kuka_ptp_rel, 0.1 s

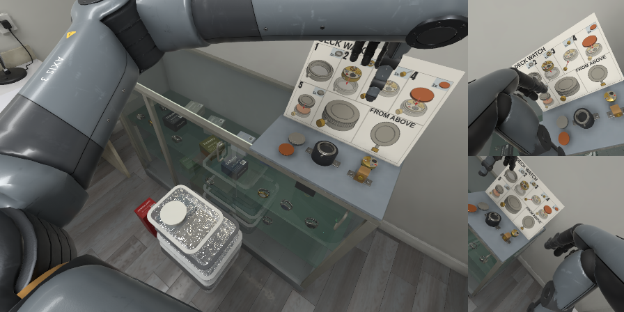R joints 2 84 54 127 -83 108 -146, 328 -287 420, 0 0 -100, 100 0 0, 96, tips 17 -13 122, 29 106 123, 6 107 125, -18 107 121. L joints 96 39 -63 105 67 -96 83, 560 -59 371, 0 0 -100, -100 0 0, 96, tips 17 13 122, 29 -106 123, 6 -107 125, -18 -107 121. Torso joints 853. Base. Head 22 50. Camera 121 30 591, 60 24 -77, 37 -93 0

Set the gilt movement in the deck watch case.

R: PTP_REL {A1 0.02, A2 -0.08, A3 0.14, A4 -0.03, A5 0.01, A6 0.15, A7 -0.08}
L: PTP_REL {A1 0.01, A2 0.04, A3 0.03, A4 0.13, A5 0.02, A6 -0.06, A7 0.07}
SET_base({forward 21.0, left -0.6, turn_left -3.61})
